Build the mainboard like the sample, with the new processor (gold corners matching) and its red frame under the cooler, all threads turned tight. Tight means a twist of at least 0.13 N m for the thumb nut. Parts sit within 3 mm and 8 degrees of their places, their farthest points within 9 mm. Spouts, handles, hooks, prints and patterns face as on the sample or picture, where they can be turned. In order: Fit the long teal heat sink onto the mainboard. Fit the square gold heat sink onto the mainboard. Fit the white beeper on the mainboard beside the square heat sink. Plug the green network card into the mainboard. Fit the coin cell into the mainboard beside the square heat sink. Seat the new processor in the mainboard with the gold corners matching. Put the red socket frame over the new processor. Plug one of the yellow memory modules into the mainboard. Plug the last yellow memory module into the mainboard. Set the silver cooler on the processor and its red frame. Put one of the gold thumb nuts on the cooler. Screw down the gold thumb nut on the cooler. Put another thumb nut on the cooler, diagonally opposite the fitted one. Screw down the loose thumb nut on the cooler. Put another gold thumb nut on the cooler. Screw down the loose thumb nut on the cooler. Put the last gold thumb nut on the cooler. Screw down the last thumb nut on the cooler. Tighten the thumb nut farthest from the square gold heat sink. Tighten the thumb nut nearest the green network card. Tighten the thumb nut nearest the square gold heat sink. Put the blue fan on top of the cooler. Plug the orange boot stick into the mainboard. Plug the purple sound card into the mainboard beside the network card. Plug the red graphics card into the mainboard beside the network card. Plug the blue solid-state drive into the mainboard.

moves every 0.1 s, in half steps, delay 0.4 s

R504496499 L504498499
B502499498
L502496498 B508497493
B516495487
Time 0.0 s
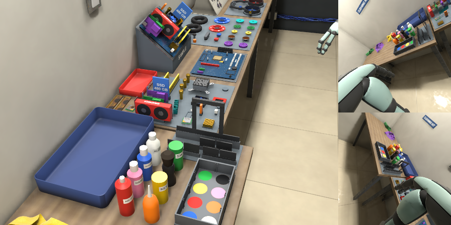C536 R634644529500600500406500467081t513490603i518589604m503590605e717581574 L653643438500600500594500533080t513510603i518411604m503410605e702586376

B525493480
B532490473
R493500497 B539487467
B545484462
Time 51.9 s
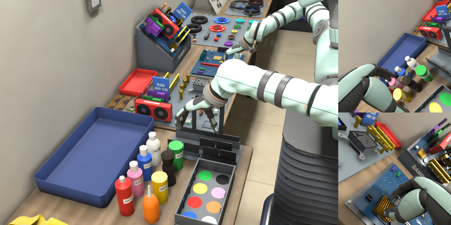C536 R562703612500600500406500534018t513523605i517558607m503548602e649646639 L512654440506600498594494466080t513510603i518411604m503410605e591610388

Rm500501495
Rt499499500m500500498
hold
R501494499t500508501i500496501
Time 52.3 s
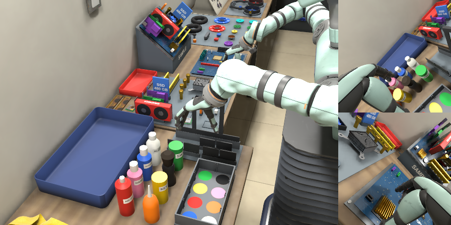C536 R562703612500600500406500534057t513491604i513586605m505536566e649646639 L512654440506600498594494466080t513510603i518411604m503410605e590610388

R500478494t500512497i499491496
R496466483t500513494i499488491
R490470460i500491489
R482480436i501491489
R474492418t496497492i501490494
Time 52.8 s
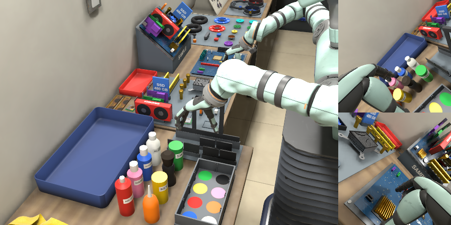C536 R562703612500600500406500534058t512490603i513586605m505536563e648646639 L512654440506600498594494466080t513510603i518411604m503410605e590610388

R470498407i501490496
R470500401t499499488i501491499
R470500401t500506492
R471500403t501510495i501495500
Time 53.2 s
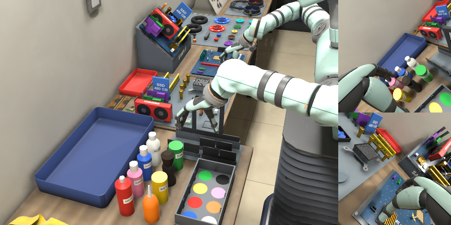C536 R559697603500600500406500534032t514509605i513571595m505536563e642649640 L512654440506600498594494466080t513510603i518411604m503410605e590610388

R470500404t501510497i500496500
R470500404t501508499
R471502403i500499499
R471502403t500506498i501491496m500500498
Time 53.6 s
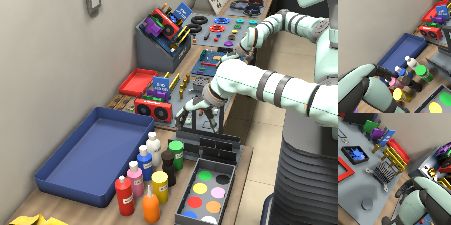C536 R552698582500600500406500534027t513508594i514560592m505536563e619660634 L512654440506600498594494466080t513510603i518411604m503410605e590610388

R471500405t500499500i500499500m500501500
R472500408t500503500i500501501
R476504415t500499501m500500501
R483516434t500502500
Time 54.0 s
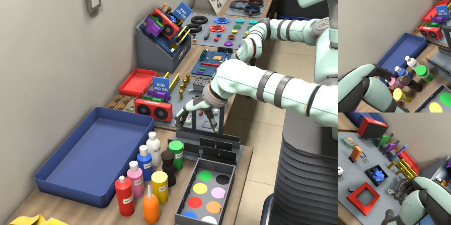C536 R545699561500600501406500535015t514519591i514556592m505536563e596663621 L512654440506600498594494466080t513510603i518411604m503410605e591610388

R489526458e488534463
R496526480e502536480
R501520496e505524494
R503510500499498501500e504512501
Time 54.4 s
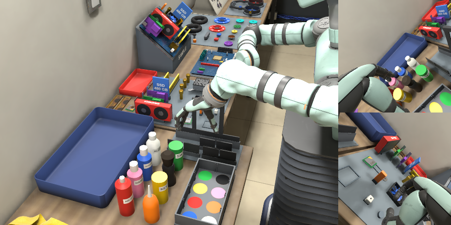C536 R538700540500600501406500535012t514522591i515555591m505537562e581663604 L512655440506600498594494466080t513510603i518411604m503410605e591610388

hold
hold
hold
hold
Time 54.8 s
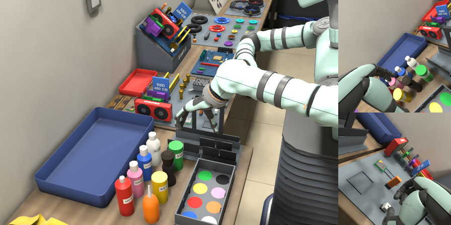C536 R536706534500600500406500535011t514523590i515555592m505537562e579668598 L512654440506600498594494466080t513510603i518411604m503410605e591609388

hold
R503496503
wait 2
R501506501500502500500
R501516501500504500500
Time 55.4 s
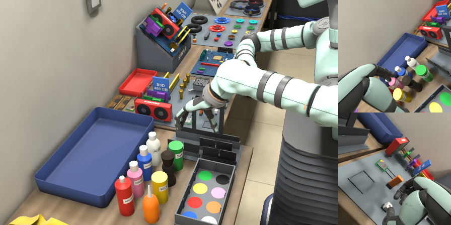C536 R536706534500600500406500534011t514523590i515555592m505537562e579668598 L512654440506600498594494466080t513510603i518411604m503410605e591609388

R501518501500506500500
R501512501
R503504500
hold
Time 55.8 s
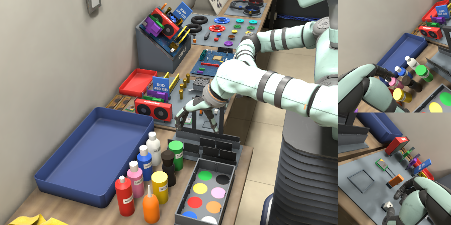C536 R536707534500600500406500535011t514523590i515555592m505537562e580669598 L512655440506600498594494466080t513510603i518411604m503410605e591609388

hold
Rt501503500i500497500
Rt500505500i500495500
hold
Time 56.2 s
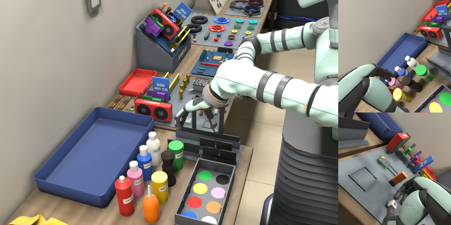C536 R536710534500600500407500537011t514523590i515555592m505537562e580671597 L512655440506600498594494466080t513510603i518411604m503410605e591610388

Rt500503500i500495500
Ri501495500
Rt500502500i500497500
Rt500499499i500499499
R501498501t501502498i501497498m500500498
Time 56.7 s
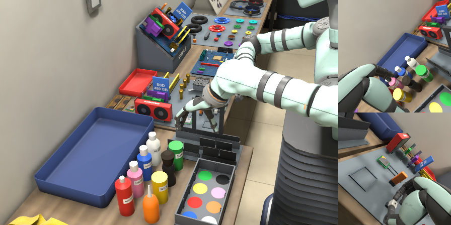C536 R536710534500600500407500537005t514527591i515551592m505536562e580671597 L512655440506600498594494466080t513510603i518411604m503410605e591609388

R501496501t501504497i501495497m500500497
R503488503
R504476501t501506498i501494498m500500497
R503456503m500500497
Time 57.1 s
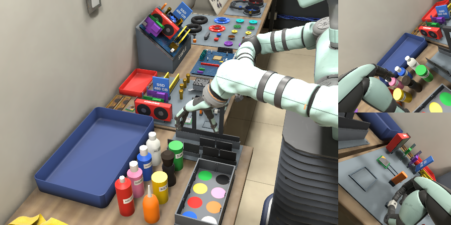C536 R536710534500600500407500537004t514527591i515549592m505536562e580671597 L512655440506600498594494466080t513510603i518411604m503410605e591609388

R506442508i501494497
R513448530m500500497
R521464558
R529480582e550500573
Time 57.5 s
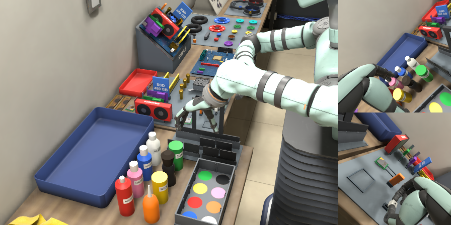C536 R536707535500600500407500537003t515527590i516548592m505537559e579669598 L512655440506600498594494466080t513510603i518411604m503410605e591610388

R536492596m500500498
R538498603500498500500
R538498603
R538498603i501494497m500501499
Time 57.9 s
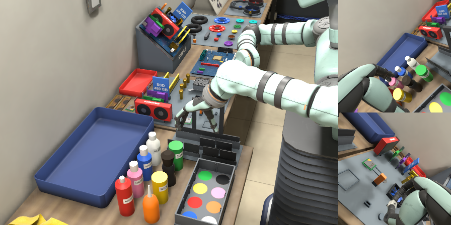C536 R539698543500600500407500537003t515527590i515548592m505537555e581662605 L512655440506600498594494466080t513510603i518411604m503410605e591609388

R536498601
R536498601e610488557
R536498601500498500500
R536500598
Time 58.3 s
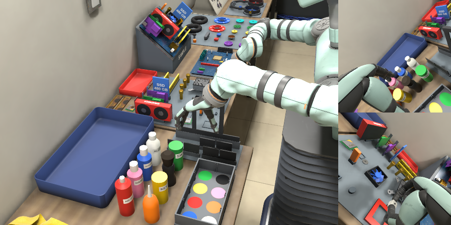C536 R547697566499600499406500535003t515527590i515548592m505537554e599663623 L512654440506600498594494466080t513510603i518411604m503410605e591609388

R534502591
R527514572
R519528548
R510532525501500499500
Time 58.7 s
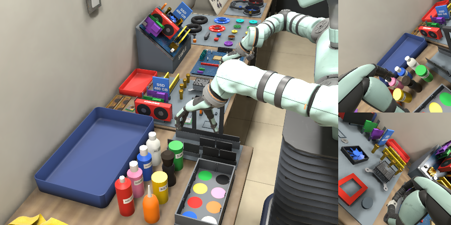C536 R555698588500600499406500535003t515527590i515548592m505538553e623659636 L512654440506600498594494466080t513510603i518411604m503410605e591610388

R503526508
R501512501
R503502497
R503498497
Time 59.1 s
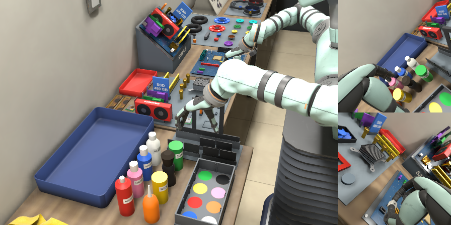C536 R560702602500600499406500534003t515527590i515548592m505538553e641653639 L512654440506600498594494466080t513510603i518411604m503410605e590610388

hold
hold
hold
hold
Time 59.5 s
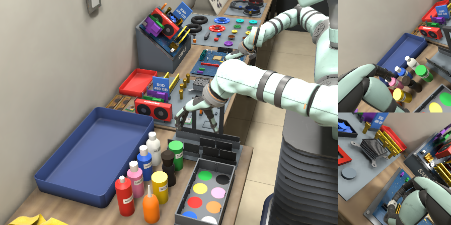C536 R560705602500600500406500534003t515527590i515548592m505538553e642654639 L512654440506600498594494466080t513510603i518411604m503410605e590610388

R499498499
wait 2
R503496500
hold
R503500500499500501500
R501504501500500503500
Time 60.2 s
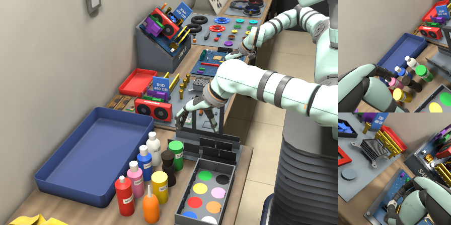C536 R559705602500600500406500534003t515527590i515548592m505538553e642655639 L512654440506600498594494466080t513510603i518411604m503410605e590610388

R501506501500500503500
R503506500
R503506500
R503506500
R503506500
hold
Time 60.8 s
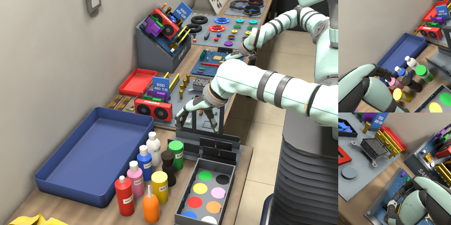C536 R560706602499600500406499534003t515527590i515548592m505538553e642656639 L512654440506600498594494466080t513510603i518411604m503410605e590610388

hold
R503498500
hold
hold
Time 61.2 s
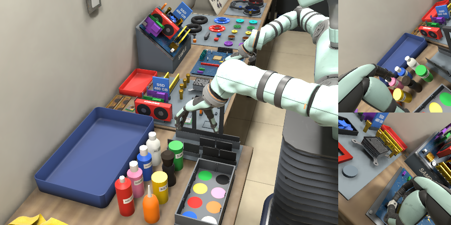C536 R560708602499600500406499534003t515527590i515548592m505538553e643657639 L512654440506600498594494466080t513510603i518411604m503410605e590610388

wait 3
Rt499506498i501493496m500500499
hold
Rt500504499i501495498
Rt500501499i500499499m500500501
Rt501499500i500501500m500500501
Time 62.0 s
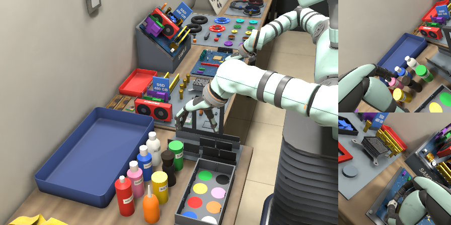C536 R560708602499600500406499534003t515527590i515548592m505538553e643657639 L512654440506600498594494466080t513510603i518411604m503410605e590610388

Ri500502500
Rt500498500i500502500
Rt500497500i500502500
Rt499496500i499503500
Rt499498500i499504500m500499503
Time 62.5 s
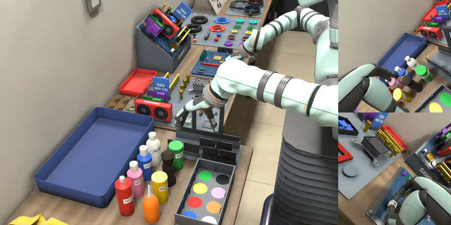C536 R560708602499600499406499534004t515527590i515549592m505538553e643657639 L512654440506600498594494466080t513510603i518411604m503410605e590610388

Rt499500500m500500505
Rt500501500m500500505
R501494499m500500505
R503484500m500499504
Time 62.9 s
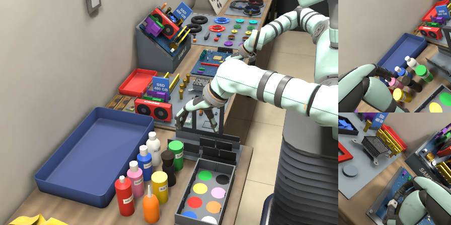C536 R560708602499600499406499534008t515524590i515551592m505538553e643657639 L512654440506600498594494466080t513510603i518411604m503410605e590610388

R504478501t500503500i500496500m500500504
R504476501501500499500t500505500i500495500m500500502
R503478500i501495500
Ri501495500
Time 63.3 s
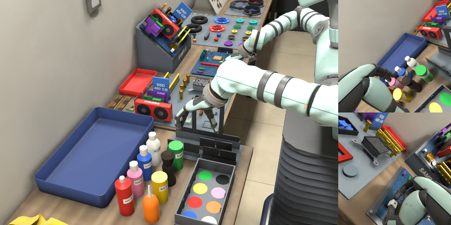C536 R560708602499600499406499534010t514524590i514555592m505537559e643657639 L512654440506600498594494466080t513510603i518411604m503410605e590610388

Ri501495500
Rt500501500i500495500
Rt500502500i500495499
Rt500503500i500496499
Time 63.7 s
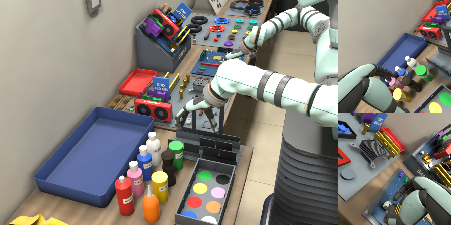C536 R560704603499600500406499534004t514527590i515551592m505537562e643653639 L512654440506600498594494466080t513510603i518411604m503410605e590610388

Rt500504500
Rt500504500
R501502499t500504500i500499500
R501506499t500504500
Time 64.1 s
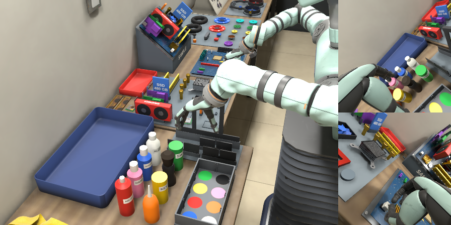C536 R560703603499600500406499534000t515529590i516545592m505537562e643653639 L512654440506600498594494466080t513510603i518411604m503410605e590610388

R503508500t500502499i500498499
R503508500i501497498m500500498
R501508499t501502498m500500497
R501506499
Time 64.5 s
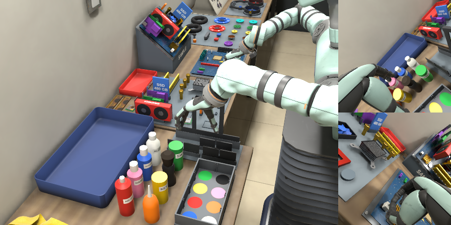C536 R560704602499600500406500534000t514533591i516543592m505537562e642654639 L512654440506600498594494466080t513510603i518411604m503410605e590610388

R503508500t501504498i501495498m500500498
R501510501t502510495i502490495m500500498
R501514501500500497500t502515492i502486491m500500497
R501518501
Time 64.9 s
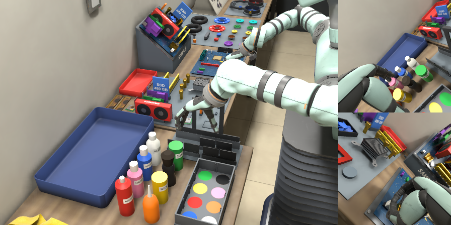C536 R560706602499600500406499534000t514534590i516543591m505537560e642655639 L512654440506600498594494466080t513510603i518411604m503410605e590610388

R503520503m500500497
R503524503
R501526501m500500498
Rm500501498
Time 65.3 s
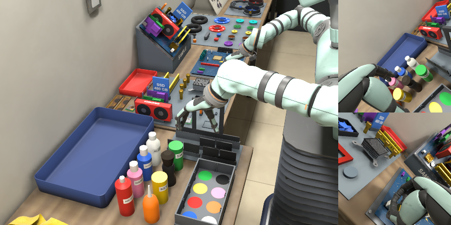C536 R560706602499600500406499534000t514534590i516541590m505537558e642656639 L513654440506600498594494466080t513510603i518411604m503410605e590610388

hold
hold
R504508501t502513493i502489493
R504492501t501505498i500497498m500499503
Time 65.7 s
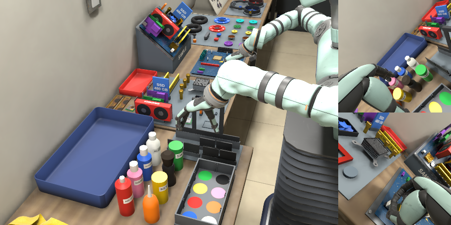C536 R560707602499600500406499534000t514534589i517541590m505537555e642656639 L513655440505600498594494466080t513510603i518411604m503410605e590610388

R501488501t501496500i499507500m500500505
R503486500t501493501i499510501m500500506
Rm500500506
hold
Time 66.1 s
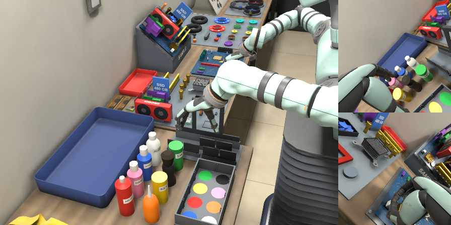C536 R560706602500600500406500534000t514534590i517542590m505538553e642656639 L512655440506600498594494466080t513510603i518411604m503410605e590610388

Rm500499503
hold
hold
hold
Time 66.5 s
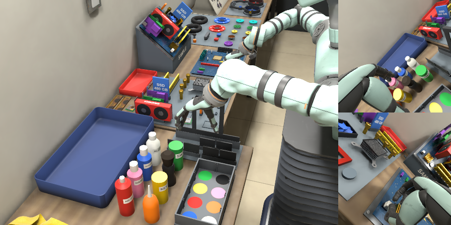C536 R560705602500600500406500534003t515528590i515551591m506537560e642654639 L512654440505600498594494466080t513510603i518411604m503410605e591610388

Rt500499501i499501502
Rt500493507i499509509m499501510
Rt499480513i500523514m498512529
Rt500470512i502532510m497531539
Rt499472506i504528503m499549532
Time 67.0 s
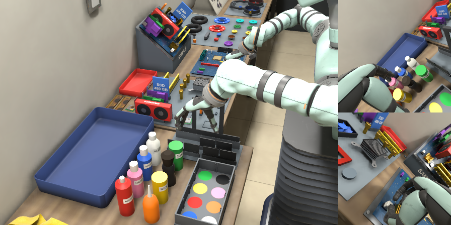C536 R560705602500600500406500534005t515527591i515552591m506536562e642654639 L512654440506600498594494466080t513510603i518411604m503410605e590610388

Rt498481501m500539516
Rt498490499i502506499m501524503
Rm500512499
hold
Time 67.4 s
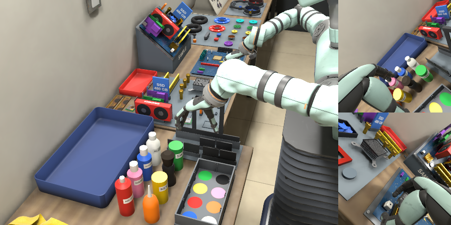C536 R560705602500600500406500534037t515510603i515573605m504545590e642654639 L512654440506600498594494466080t513510603i518411604m503410605e590610388

hold
R497480497499498501500t500509501i500495501m500493500
R491462492500494503500t500515501i500489501m500488500
R476458479502486504500t500515501i500488501m500488500
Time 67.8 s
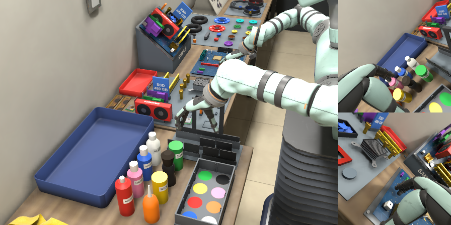C536 R560705602500600500406500534081t513490604i518590604m504586605e642654639 L512654440506600498594494466080t513510603i518411604m503410605e590610388

R458462466502476507500t500511500i500488500m500488500
R445472457502468510500t500511500i500489500m500488500
R439478451502464510500t500513500i500489500m500488500
R437480450504464511500t500512500i500488500m500488500
